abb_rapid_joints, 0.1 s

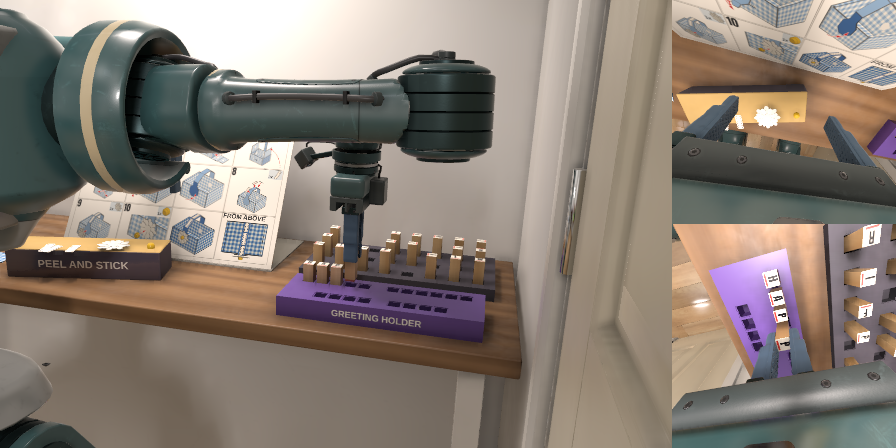R joints 70 98 -73 128 90 -86 -59, 298 -404 83, 0 0 -100, 100 -2 0, 15. L joints 99 12 -89 105 -80 90 -87, 356 -26 148, -1 0 -100, 0 -100 0, 110. Torso joints 344. Base. Camera -530 -570 353, 94 22 -26, 23 -97 3
T_ROB_R: MoveAbsJ [69.7,98.1,-73.0,128.0,90.4,-85.7,-58.6], vmax, fine, tool0;
T_ROB_R: g_MoveTo 15.0;
T_ROB_L: MoveAbsJ [99.4,12.2,-88.9,104.9,-79.8,90.4,-87.2], vmax, fine, tool0;
T_ROB_L: g_MoveTo 110.0;
Set_torso [343.9];
Set_base [0.0,0.0,0.0];

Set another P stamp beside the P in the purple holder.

T_ROB_R: MoveAbsJ [67.8,97.8,-74.8,127.8,88.1,-82.6,-58.4], vmax, fine, tool0;
T_ROB_R: g_MoveTo 0.0;
